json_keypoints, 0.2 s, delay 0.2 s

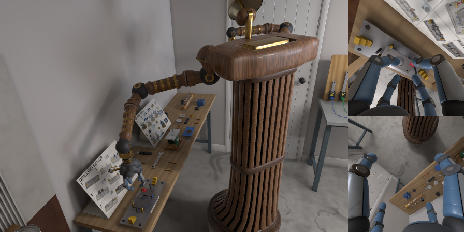R 498 -229 531, 0 -1 -100, 71 71 -1, 195, tips 0 -110 179, 109 0 179, 0 109 179, -109 0 179. L 4 829 155, 4 -10 -99, 82 58 -2, 55, tips 0 38 178, 37 0 179, 0 -37 179, -37 0 179. Base. Camera -1193 1049 1195, 82 -35 -46, -43 -90 -8
{"right": {"points": [498.2, -228.6, 651.4, 421.7, -305.5, 532.1, 574.0, -153.2, 530.6], "thumb": [0.0, -109.6, 178.9], "index": [109.4, 0.0, 179.0], "middle": [0.0, 109.4, 179.0], "ring": [-109.4, 0.0, 179.0]}, "left": {"points": [-0.7, 841.0, 274.8, 35.2, 851.0, 154.7, -26.4, 807.6, 156.3], "thumb": [0.0, 37.5, 178.4], "index": [37.0, 0.5, 178.5], "middle": [-0.2, -37.4, 178.9], "ring": [-37.2, 0.2, 178.7]}, "base": [0.0, 0.0, 0.000]}

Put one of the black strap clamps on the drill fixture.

{"right": {"points": [498.2, -228.7, 651.3, 421.7, -305.5, 531.8, 574.1, -153.2, 530.7]}, "left": {"points": [86.7, 787.7, 282.5, 122.5, 796.3, 162.3, 57.1, 759.4, 163.6], "thumb": [0.0, 37.6, 178.4], "index": [37.2, 0.5, 178.5], "middle": [-0.2, -37.6, 178.9], "ring": [-38.0, -0.1, 178.5]}, "base": [0.0, -0.1, 0.000]}
